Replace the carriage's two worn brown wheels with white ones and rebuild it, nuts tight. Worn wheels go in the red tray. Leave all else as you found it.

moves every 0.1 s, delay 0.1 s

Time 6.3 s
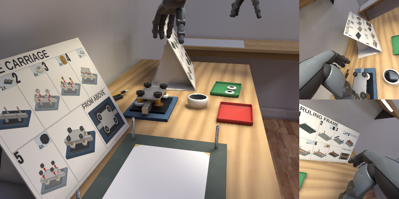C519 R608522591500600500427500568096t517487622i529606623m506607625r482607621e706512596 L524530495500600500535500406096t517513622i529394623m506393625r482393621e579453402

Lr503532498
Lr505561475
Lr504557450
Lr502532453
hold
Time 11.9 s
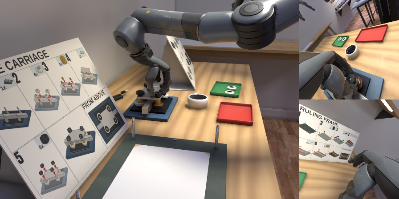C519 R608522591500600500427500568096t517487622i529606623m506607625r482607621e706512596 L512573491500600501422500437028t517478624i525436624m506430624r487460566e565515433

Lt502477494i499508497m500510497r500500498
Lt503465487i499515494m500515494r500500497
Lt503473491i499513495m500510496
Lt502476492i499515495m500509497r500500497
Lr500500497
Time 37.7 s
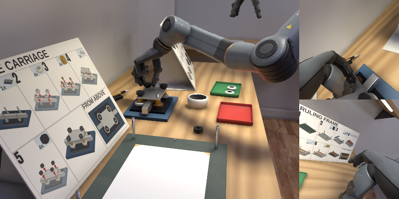C519 R608522591500600500427500568096t517487622i529606623m506607625r482607621e706512596 L503572517500600500587500451029t516476623i526431625m506429625r487459558e580535434

L499499499500549500500r500500506
L498499499500550499500i500501500e479476503
L499499499501549499500
L501499497502535499500r500500501
L501498492501515499500
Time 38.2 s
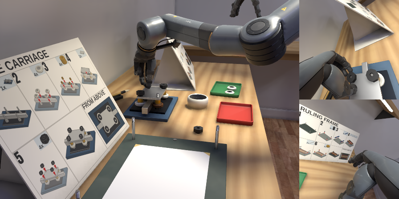C519 R608522591500600500427500568096t517487622i529606623m506607625r482607621e705512596 L503573517499600500509500400032t517478623i526429624m506429624r487460566e568522433

L492499487
L479499487i500503500
L480500504i499508499m500502500
R498500499 L493502528i499512499
L509501527
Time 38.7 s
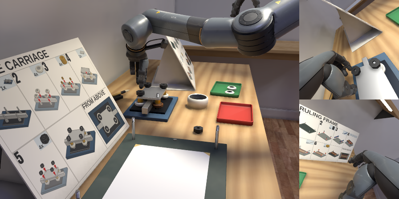C519 R608522591500600500427500568096t517487622i529606623m506607625r482607621e705512596 L497572517500600500502500400032t517478623i526428624m506429624r487460566e565519441

L519499508i500501500
L523499500i500498500
L525499507t504498500
L523499495t506494500
R501501503 L518500473t505491500
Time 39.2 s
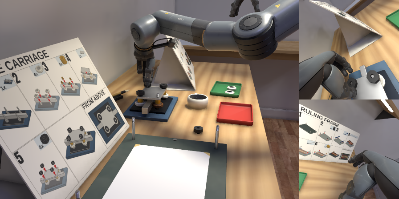C519 R607522590500600500427500568096t517487622i529606623m506607625r482607621e705512596 L507572521500600500502500400037t515483624i526429624m506430624r487460566e569523434

L501500473t502495500
L481500490t500499500
L467500495t499501500
R498501500 L463501491m500508498
R497501499 L474501503t499501500m500508498
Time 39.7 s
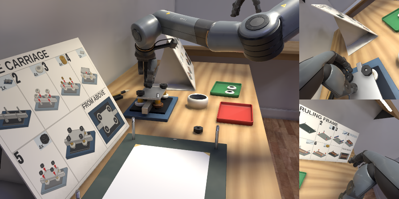C519 R609522592500600500427500568096t517487622i529606623m506607625r482607621e706512596 L503572515500600501501501400035t518476624i526426625m506424626r487460566e568522433

R498499497 L492501526i499509500m500502500
L509500527500499501500i500505500m500499501
R502500501 L519499509i500501500
R503500502 L524499502m500499500
L525499507
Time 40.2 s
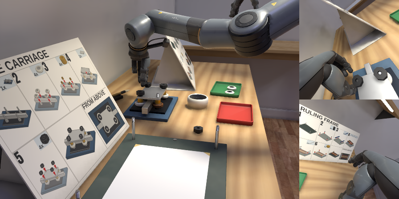C519 R607522591500600500427501568096t517487622i529606623m506607625r482607621e705512596 L501572520499600500503500400034t513480624i526430625m506430625r487460566e568522437

L522500495500501499500t505494500
L517500473t505491499
R501501502 L501500473t502495500
R500499499 L481499489t500499500
L467500495t499501500
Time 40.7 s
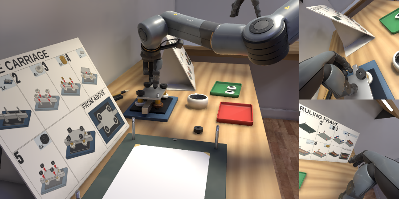C519 R609522592500600500427500568096t517487622i529606623m506607625r482607621e706512596 L509572514500600500501500400033t518476624i526430625m506424626r487460566e570523431

R497501500 L463501492m500509498
R497501499 L474501503m500508498
R498499497 L491501525500498501500i499509499m500502500
L509500526500499501500i500505499m500499500
R502500501 L519498509i500501500
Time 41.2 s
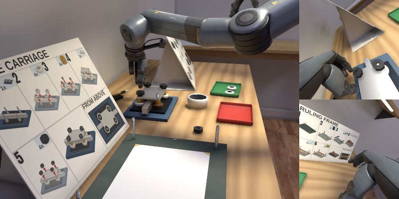C519 R607522591501600500427500568096t517487622i529606623m506607625r482607621e705512596 L497572520500600500503500400030t517477623i526429625m506431624r487460566e566520442

L523499502m500499500
R502499500 L525500508e506505488
L522500495t504494500i500499500
L517500473501501500500t504491499
R501501501 L500500473t501496500
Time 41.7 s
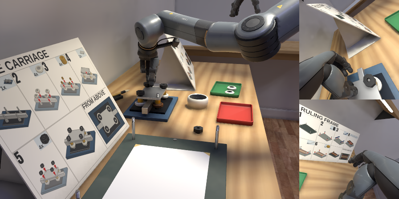C519 R608522591500600500427500568096t517487622i529606623m506607625r482607621e706512596 L508572518499600500503500400032t517478624i526429625m506429624r487460566e571523429

L480499490500500499500t500499500
R498500499 L466500495t499501500m500505499
L463501492m500509498
R497500499 L475501503i500504500m500508498
R498499497 L492501526i499510499m500502500
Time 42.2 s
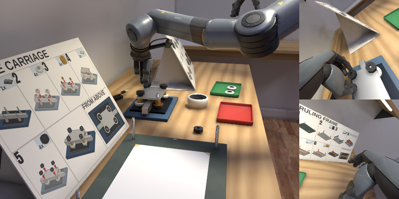C519 R608522592500600500427500568096t517487622i529606623m506607625r482607621e706512596 L499572514500600500501500400035t517477623i526421625m506428625r487460566e567520435

L509499527500499501500m500499500
R502500501 L519498509i500501500
R503500502 L523499502m500499500
L524500507
L522500495501501499500t505494500
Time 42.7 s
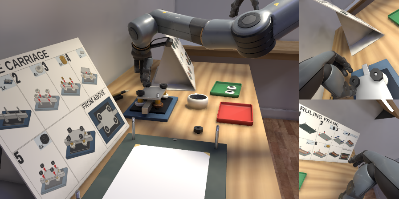C519 R607522591500600500427500568096t517487622i529606623m506607625r482607621e705512596 L504572521499600500503500400037t513484624i526430625m506430624r487460566e568522436

L517500473t505491500
L500500473t502496500
L481500490t500499500
L467500495t499501500
L463501491499499500500m500509499
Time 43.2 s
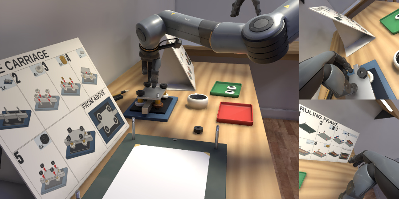C519 R609522591500600500427500568096t517487622i529606623m506607625r482607621e706512596 L505571515499600501501501400034t518476624i526429625m506422626r487460566e568521433

R497500499 L474501503m500508498
R498499497 L492501526i499509499m500502500
L508499526i500505499m500499500
R502500501 L518498509i500501500
R503500502 L523499503
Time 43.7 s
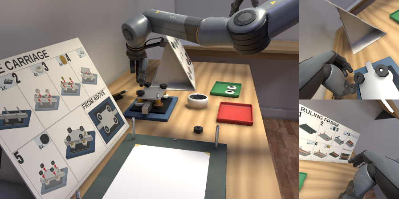C519 R607522591501600500427500568096t517487622i529606623m506607625r482607621e705512596 L498572521500600500502500400030t517477624i526430625m506431624r487460566e566520442

L525500508i500499500
L518500501t505494500
L507500489t505491499
R501501502 L499500486t503493499
L498500492t500499500
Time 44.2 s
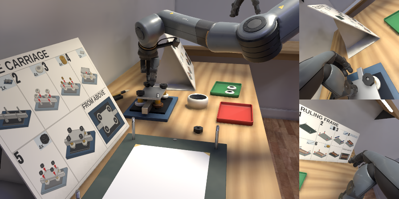C519 R608522592500600500427500568096t517487622i529606623m506607625r482607621e706512596 L507572518499600500502500400031t518477624i526429625m506430624r487460566e569523432

R499499498 L499500496t499501500
Lt498502500
Lt499501500
L494500499
L487501498
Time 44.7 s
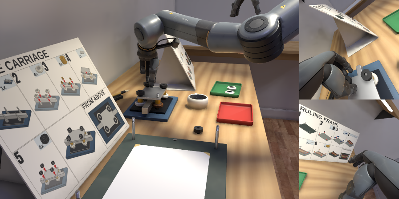C519 R608522591500600500427500568096t517487622i529606623m506607625r482607621e706512596 L506572517499600500502500400031t517477623i526429625m506429625r487460566e569522433

L488501499
hold
R500500500
L501499500
hold
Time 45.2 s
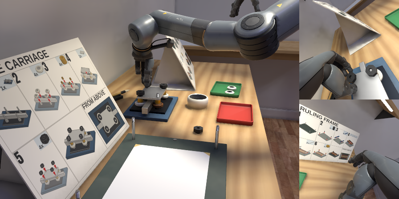C519 R608522591500600500427500568096t517487622i529606623m506607625r482607621e705512596 L503572517499600500502500400031t517477624i526429625m506429624r487460566e568522435

L500500501
R500500500
L502500501
L506499501500501500500
L517499497
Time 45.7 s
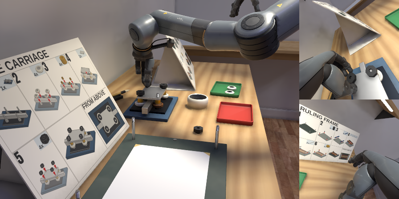C519 R608522591500600500427500568096t517487622i529606623m506607625r482607621e705512596 L503572517499600500502500400031t517477624i526429625m506429624r487460566e568522434

L523500493e508502476
L517500488e507500478
L504499489
L486500497
L471501502
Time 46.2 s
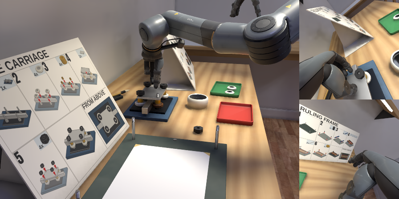C519 R608522591500600500427500568096t517487622i529606623m506607625r482607621e705512596 L510571513499600500501500400032t517477624i526429625m506427625r487460566e571522427

L462500497m500505499
L468502496m500509498
R498499497 L483501515
R499499497 L501500530i499508499m500500501
R501500500 L515498520i500503500m500498501
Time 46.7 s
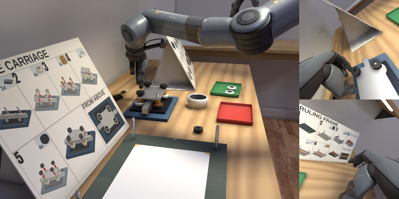C519 R607522591500600500427500568096t517487622i529606623m506607625r482607621e705512596 L497572517500600500501500400032t517477624i526427625m506431624r487460566e566519439

R503500503 L522499505
L525499504i500499500
L525499503t505493500
L521500485t506490500
R501501502 L509500470t503492499
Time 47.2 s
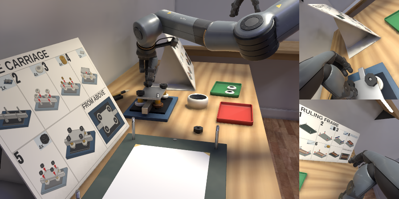C519 R607522591500600500426500568096t517487622i529606623m506607625r482607621e705512596 L507572521499600500501500400036t515482624i526430625m506429625r487460566e569522435

L490500480t500499499
R499499498 L474500495t499501500
L464500495m500505498
R497501500 L468501496m500508497
L483501515m500504499
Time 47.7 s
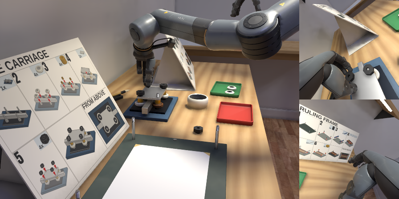C519 R608522592500600500427500568096t517487622i529606623m506607625r482607621e706512596 L500571515500600501500501400035t517477624i526422625m506428625r487460566e566520437

R499499498 L501500530i499508499m500501500
L515498519i500503500m500499501
L522499503i500501500
R503500500 L526500505i500499500
L523500507t505494499
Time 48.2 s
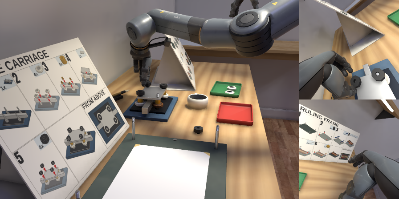C519 R607522591501600500427501568096t517487622i529606623m506607625r482607621e705512596 L502572521499600500501500400035t513482624i526430625m506430625r487460566e567521438

R502500502 L513500496t506490499
L499499485t504490499
L489500487t500497500
R498500498 L486502493t499501500
L490501498
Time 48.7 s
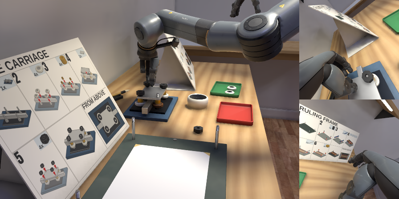C519 R608522592500600500427500568096t517487622i529606623m506607625r482607621e706512596 L506572518499600500501500400029t519475623i526429624m506429625r487460566e569522433

R500500500 Lt499502500
L501499500
hold
R500499499 L500500499500505500500
L499500499500523500500
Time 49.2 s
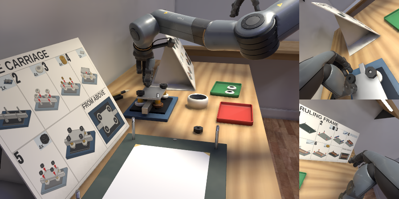C519 R608522591500600500427500568096t517487622i529606623m506607625r482607621e705512596 L503572517499600500500500400031t517477623i526429624m506429625r487460566e568521436

L499500500499538500500
L499499501500543499500
L500498501500540499500
R501500501 L501497501500525500500
hold
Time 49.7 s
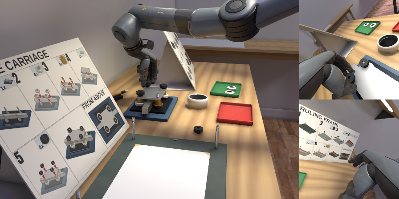C519 R607522591500600500427500568096t517487622i529606623m506607625r482607621e705512596 L503572517500600501443501418031t517477623i526429624m506429625r487460566e561512455

L500499499499501500500
L500500499
hold
Lt500498500i500502500m500503500
L500499500t500496500i500504500m500505500
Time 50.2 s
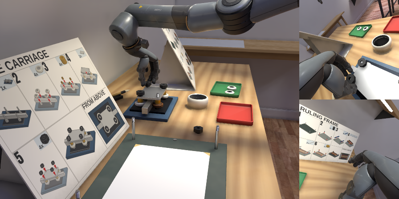C519 R608522591500600500427500568096t517487622i529606623m506607625r482607621e706512596 L503572518500600501436500423031t517477623i526429624m506429625r487460566e561510458

L501499499m500505500
L501499499500498500500t500496500i500504500m500504500
L500500499500496500500t500501500i500499500m500501500
L500500500500490500500t500494498i500502499m500504498r500500499
L500500500500482500500t501487497i500505499m500507497r500500497
